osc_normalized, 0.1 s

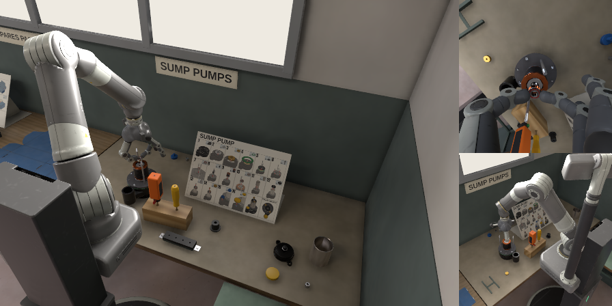R 495 163 181, -2 0 -100, 88 -47 -2, 16, tips 0 -22 159, 30 96 175, 0 17 161, -30 96 175. Base. Camera -397 -571 1029, 76 28 -59, 37 -93 4

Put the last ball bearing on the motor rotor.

[0.001, 0.001, -0.007, 0.003, 0.002, 0.000, 0.99, 0.000, 0.000, 0.000, 0.000, 0.000, 0.000, 0.000, 0.000, 0.000, 0.000, 0.000, 0.000, 0.000, 0.000, 0.000]
